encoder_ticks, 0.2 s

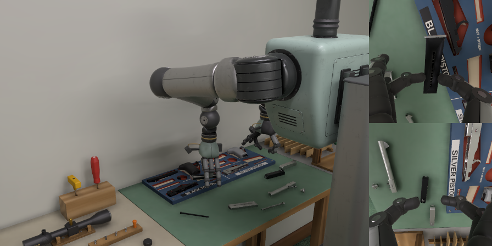R joints 84 51 -105 117 -74 -13 153, 428 -243 124, 0 -1 -100, 100 3 0, 34, tips 0 -27 129, 23 102 129, 0 25 131, -23 103 129. L joints 82 11 -109 87 -73 -6 -38, 473 41 77, -5 7 -100, 90 -42 -7, 19, tips 0 21 129, 23 -79 145, 0 -16 131, -23 -82 144. Torso joints 889. Base. Camera -517 913 739, 75 -58 -32, -61 -79 0
3000,2624,852,3374,1206,1902,3789,34,0,-27,129,23,102,129,0,25,131,-23,103,129,2977,2173,804,3044,1217,1982,1616,19,0,21,129,23,-79,145,0,-16,131,-23,-82,144,889,0,0,2048

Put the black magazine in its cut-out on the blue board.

2998,2623,851,3373,1207,1901,3788,34,0,-27,129,23,102,129,0,25,131,-23,103,128,2973,2055,779,2845,1240,2041,1649,5,0,15,127,23,-78,145,0,-7,127,-23,-81,144,890,0,0,2048
